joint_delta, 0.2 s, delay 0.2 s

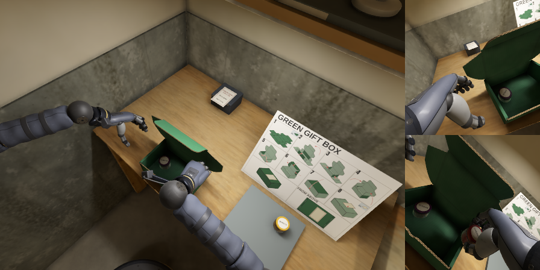R joints 48 28 -65 116 14 -94 70, 526 -72 978, 14 -1 -99, 99 -6 14, 39, tips 15 22 124, 21 75 125, 4 78 125, -13 71 122, -27 74 109. L joints 61 55 -68 97 73 -48 33, 587 198 994, -8 -34 -94, -97 24 0, 73, tips 15 -3 124, 21 -91 126, 4 -91 125, -13 -91 122, -27 -92 108. Torso joints 772. Base. Camera 242 -206 1714, 53 20 -83, 40 -92 3

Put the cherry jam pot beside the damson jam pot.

R532360461344474549481486t501528491i499484497m501489497r500498499l500500500 L500500500501499500502501t500500500i500500500m500501500r500500500l500499500 B500500500
